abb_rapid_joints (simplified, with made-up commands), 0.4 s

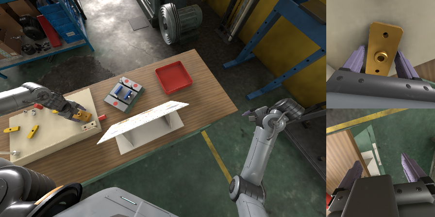R joints 25 12 -1 88 28 -115 18, 542 -360 126, 0 0 -100, -74 -67 0, 94. L joints 69 96 -110 98 -50 -3 6, 248 602 32, 0 0 -100, 100 9 0, 70. Torso joints 568. Base. Camera 212 20 775, 34 13 -93, 37 -93 0
T_ROB_R: MoveAbsJ [24.7,12.3,-0.5,87.5,27.8,-115.1,17.5], v10, fine, tool0;
T_ROB_R: g_MoveTo 94.0;
T_ROB_L: MoveAbsJ [69.4,95.8,-109.7,97.7,-49.8,-2.8,5.9], v10, fine, tool0;
T_ROB_L: g_MoveTo 70.1;
Set_torso [568.1];
Set_base [0.0,0.0,0.0];

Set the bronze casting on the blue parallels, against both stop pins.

T_ROB_L: MoveAbsJ [69.1,95.5,-109.9,97.4,-49.3,-2.8,5.6], v10, fine, tool0;
